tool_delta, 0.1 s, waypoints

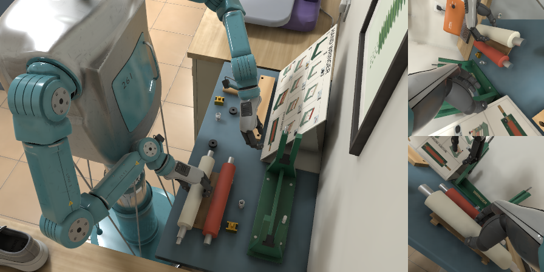R -19 1101 622, 19 98 -6, 94 -20 -26, 37, tips 15 21 124, 19 72 125, 4 73 125. L 168 1019 756, 47 88 -7, 26 -6 96, 35, tips 15 -22 124, 21 -71 125, 4 -72 125. Base. Camera 1145, 0 80 60, 100 0 0

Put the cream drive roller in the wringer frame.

R501508477500501501485t505543482i501471490m500485495 L522526498500511497501t500500500m500500499 B500500500
